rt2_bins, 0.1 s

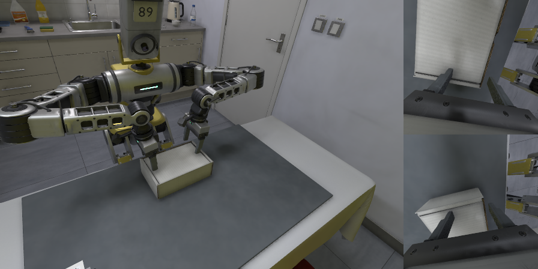R 315 -94 848, -4 12 -99, -100 -1 4, 79. L 311 90 848, -4 -13 -99, -100 -2 4, 80. Base. Camera 890 -298 1412, -64 48 -59, 55 83 8

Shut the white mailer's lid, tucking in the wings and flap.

0 128 127 132 128 128 128 71 128 129 132 128 128 128 70 128 128 128
